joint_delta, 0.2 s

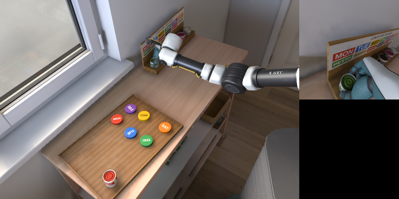R joints 46 30 51 -4 -63 73, 607 -602 51, 37 6 -93, 17 -99 1, 25, tips 16 18 124, 15 72 125, 7 45 63, -10 43 56, -22 42 51. Torso joints 336. Base. Camera 403 375 848, 17 -66 -74, -98 -16 -8

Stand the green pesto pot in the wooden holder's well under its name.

R501501499500500499484t501511498i501490498m500499501r500500500l500500500 B500500500
